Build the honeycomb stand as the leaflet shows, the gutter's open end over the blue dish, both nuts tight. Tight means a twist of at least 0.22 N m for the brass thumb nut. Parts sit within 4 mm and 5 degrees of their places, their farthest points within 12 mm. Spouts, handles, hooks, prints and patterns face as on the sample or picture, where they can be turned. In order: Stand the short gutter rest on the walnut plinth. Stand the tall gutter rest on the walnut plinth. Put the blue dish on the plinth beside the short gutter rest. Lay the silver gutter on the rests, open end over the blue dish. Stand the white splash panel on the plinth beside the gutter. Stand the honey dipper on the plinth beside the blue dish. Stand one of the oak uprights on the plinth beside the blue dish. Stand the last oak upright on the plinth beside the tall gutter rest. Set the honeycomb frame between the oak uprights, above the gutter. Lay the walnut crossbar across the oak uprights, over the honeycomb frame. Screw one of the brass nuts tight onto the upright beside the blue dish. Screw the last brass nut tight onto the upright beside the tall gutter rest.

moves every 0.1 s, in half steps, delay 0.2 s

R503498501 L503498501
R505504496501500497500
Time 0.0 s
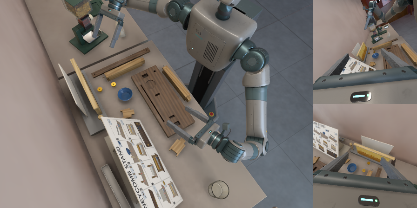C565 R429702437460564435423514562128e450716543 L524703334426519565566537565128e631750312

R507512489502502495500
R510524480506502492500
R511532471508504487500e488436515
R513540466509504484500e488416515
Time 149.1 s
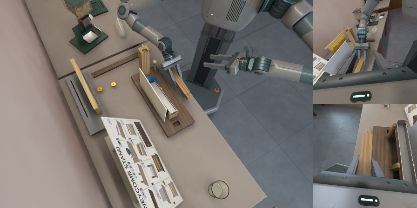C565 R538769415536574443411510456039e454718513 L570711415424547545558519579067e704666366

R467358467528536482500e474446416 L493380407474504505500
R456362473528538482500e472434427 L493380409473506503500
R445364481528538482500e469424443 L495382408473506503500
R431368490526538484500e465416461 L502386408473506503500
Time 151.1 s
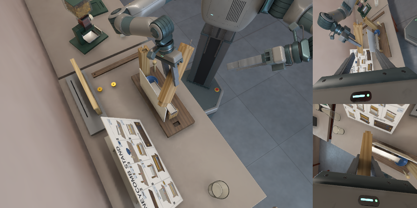C565 R521693366521594472439535571039e461669442 L568656366428568518569563536081e694636364

L388518556478508499500
L416514545485506499500
R501496502 L441510531489504500500
L470504517
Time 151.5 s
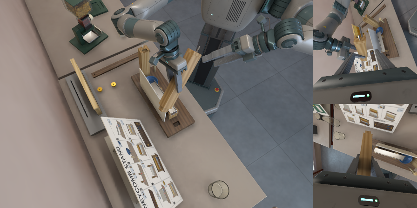C565 R523691360520594472445534576039e464667439 L549659375430571512571566525081e677630360

L488502508
hold
L501498504
hold
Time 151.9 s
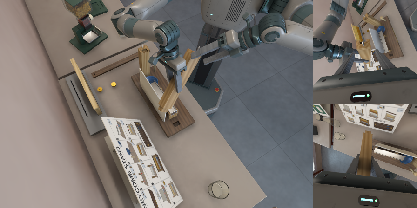C565 R523691360520594472445534576039e464667439 L543661377431571511571566522081e672629359

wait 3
R499496504
hold
hold
L495504504
L487512505
L472528506
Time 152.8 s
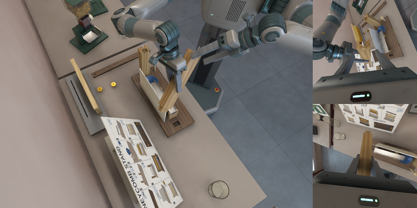C565 R523690360520594472445534576039e464667439 L543661377430571511571567522081e672629359

L462538507
L457544509e456514490
L457542511
L465534510
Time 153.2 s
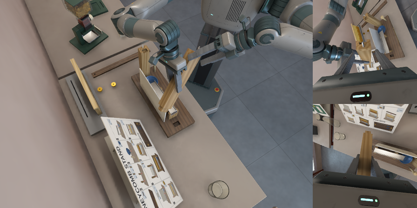C565 R523690360520594472445534576039e464667439 L538665378430571511571566522081e667631358

R501496504 L475524509
hold
hold
hold
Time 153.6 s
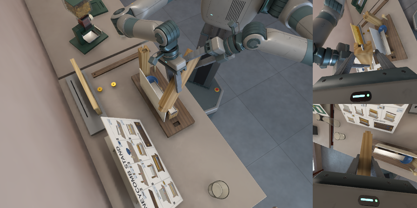C565 R523691360520594472445534576039e464667439 L533671379431571511571566522081e663632357

L501500502500500500460
L501498504500500500460
L501498504500500500460
L501498504500500500460
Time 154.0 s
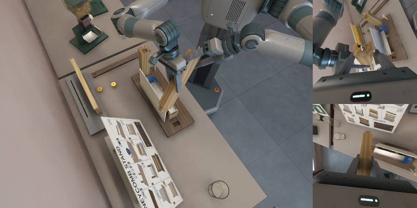C565 R523691360520594472445534576039e464667439 L532671379430571511571567522063e662632357

L501498504500500500490
L503498503500500500490
L503498503500500500490
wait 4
R501498502502500499514
hold
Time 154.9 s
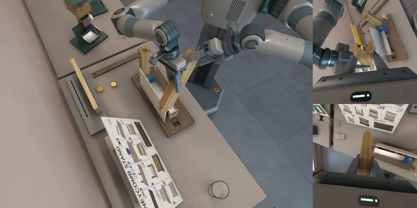C565 R523691360520594472445534576039e464667439 L532671379430571511571567522054e663633357

hold
hold
R500490506
R497478510
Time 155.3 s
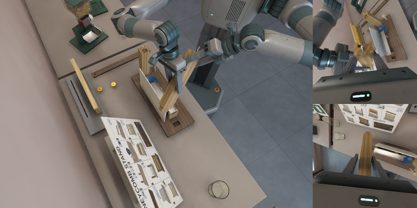C565 R523690360520594473445534576053e464667439 L532672379431571511572566522054e662633357

R491452516e489462510
R485424524e484434516 Le500502500
R482412528e483428519
R486420526e487438517
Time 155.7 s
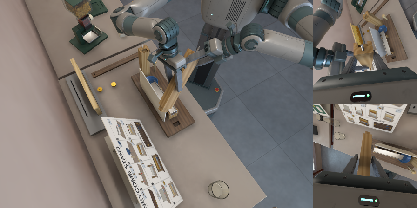C565 R521685362520594473445534576053e463662440 L532671379431571511572566522054e662632357

R490444519e493454511
R495468510e498472505 L501498502
hold
hold
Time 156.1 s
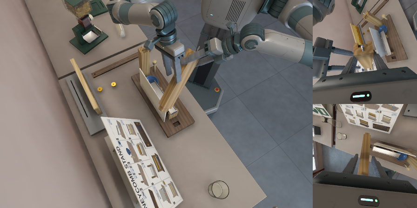C565 R519675365520594473445534576053e461653442 L532671379431571511572566522054e662632357

hold
hold
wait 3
R503498503
hold
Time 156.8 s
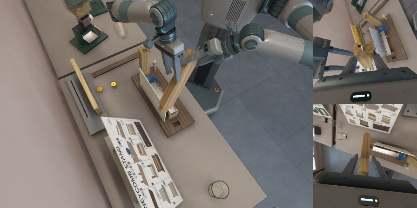C565 R519674365520594473445534576053e461652442 L532671379431571511572566522054e662632357

hold
R494498508
R481498513497498499500
R456498524
R429498534 L501496502
R413498541500500500500 L500490494502500499500
R409498543 L498484482506500498500
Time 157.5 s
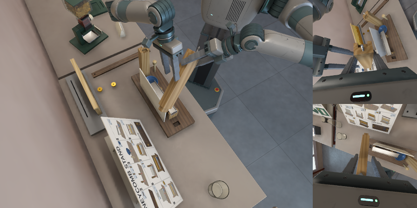C565 R515674367520594472445535576053e457653447 L533671379431571511572566522054e662632357

R426498537 L498478458513500493500
R448498527 L496476436520500491500
R472498516 L497486414528498488500
L497504408533498486500
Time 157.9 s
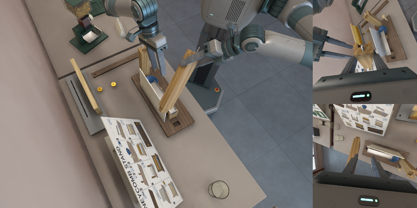C565 R502674373521594472445535576053e451654456 L532669375433573515573563525054e661633357

L499540420534498484500
L500572441536498483500
L502604463536498481500
L505626479535498479500e452574491
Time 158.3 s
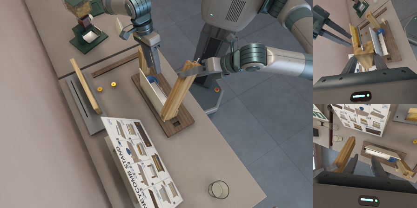C565 R499674374520594472445534576053e451655457 L531672361439574528579550536054e653641355

L506638487534498477500
L507642491534498475500
L507642491533498473500
L507640491531498474500
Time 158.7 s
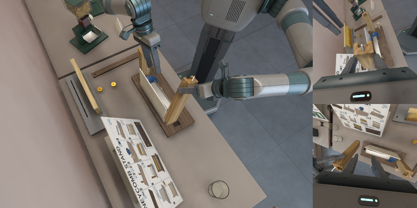C565 R499674374520594472445534576053e451654457 L531692357448574543583532545054e646653354

L506630492529500473500
L506616494524500477500
L506586498519500481500
L506560500512500487500
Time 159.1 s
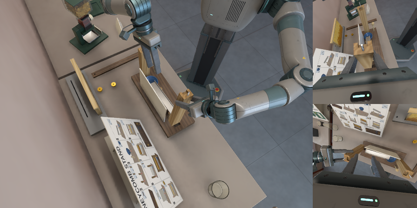C565 R499674374520594472445534576053e451654457 L532714355459572556586510550054e635666355

R503498503
L504514501
hold
hold
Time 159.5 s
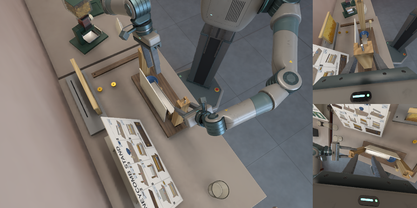C565 R499674374520594472445534576053e451654457 L532724354465570562587500550054e630670356

hold
L503496503
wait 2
R504496501
hold
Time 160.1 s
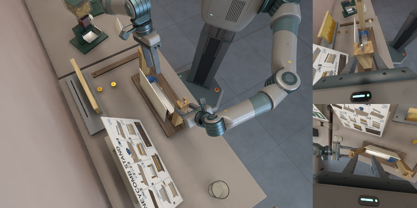C565 R499674374520594472445534576053e451655457 L532725354465571561587500550054e630670356

L503496501502500499500
hold
hold
hold
hold
